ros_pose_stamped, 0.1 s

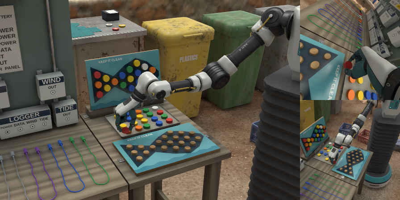R 576 -514 62, 0 0 -100, 86 -51 0, 13, tips 15 28 124, 15 68 125, 6 44 65, -10 41 58, -22 40 53. Base. Camera 1484 490 850, -65 -62 -44, -69 72 1
pose: {position: {x: 0.5756, y: -0.5143, z: 0.0619}, orientation: {x: 0.868, y: 0.496, z: 0.000, w: 0.000}}
gripper: {position: 0.0131}
thumb: {thumb_x: 0.0153, thumb_y: 0.0276, thumb_z: 0.1241}
index: {index_x: 0.0149, index_y: 0.0676, index_z: 0.1249}
middle: {middle_x: 0.0061, middle_y: 0.0437, middle_z: 0.0654}
ring: {ring_x: -0.0097, ring_y: 0.0406, ring_z: 0.0579}
little: {little_x: -0.0215, little_y: 0.0405, little_z: 0.0527}
base: {forward: 0.0000, left: 0.0000, turn_left: 0.000}

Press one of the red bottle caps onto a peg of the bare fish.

pose: {position: {x: 0.6014, y: -0.4727, z: 0.0598}, orientation: {x: 0.843, y: 0.537, z: 0.004, w: 0.001}}
gripper: {position: 0.0004}
thumb: {thumb_x: 0.0163, thumb_y: 0.0453, thumb_z: 0.1191}
index: {index_x: 0.0172, index_y: 0.0505, index_z: 0.1199}
middle: {middle_x: 0.0061, middle_y: 0.0437, middle_z: 0.0634}
ring: {ring_x: -0.0098, ring_y: 0.0409, ring_z: 0.0573}
little: {little_x: -0.0214, little_y: 0.0411, little_z: 0.0513}
